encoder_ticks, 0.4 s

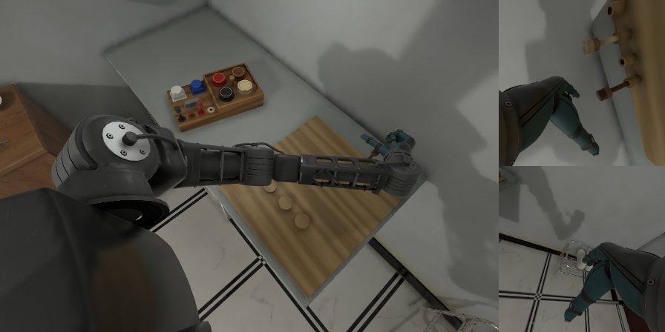R joints -54 54 47 131 58 -57 14, 367 -465 928, 0 0 -100, 100 0 0, 96, tips 15 -12 123, 21 106 124, 4 106 125, -13 107 122. L joints 40 10 -34 67 -35 -76 -6, 701 305 907, 7 92 -39, -98 14 14, 71, tips 15 12 123, 15 -106 124, 6 -43 78, -9 -40 67. Torso joints 359. Base. Head 72 64. Camera 179 59 1502, 14 42 -90, 95 -31 0
1428,2666,2580,3533,2710,1398,2209,96,15,-12,123,21,106,124,4,106,125,-13,107,122,2498,2165,1657,2809,1647,1186,1977,71,15,12,123,15,-106,124,6,-43,78,-9,-40,67,359,0,0,2048,2866,2776

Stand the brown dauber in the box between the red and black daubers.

1428,2666,2580,3533,2710,1398,2209,96,15,-12,123,21,106,124,4,106,125,-13,107,122,2497,2165,1664,2814,1654,1185,1978,69,15,5,124,15,-98,125,6,-44,75,-10,-40,67,359,0,0,2048,2865,2776
